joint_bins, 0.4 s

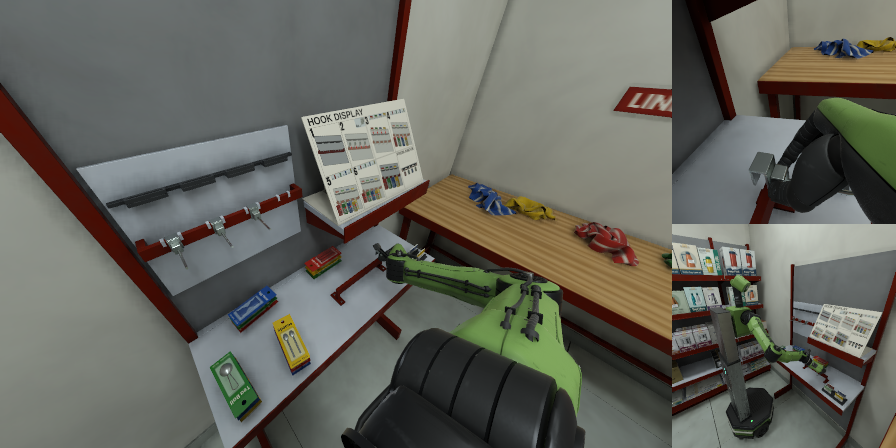R joints -25 65 94 -54 145, 415 -612 105, 62 -11 -78, -8 -99 8, 6, tips 15 32 124, 15 61 125, 7 45 62, -10 42 56. Torso joints 745. Base. Head -44 38. Camera 112 -61 733, 56 -55 -62, -70 -71 0

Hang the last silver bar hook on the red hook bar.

125 134 139 64 107 0 128 128 128 128 128 128 128 128 128 128 128 128 128 128 128 128 128 128
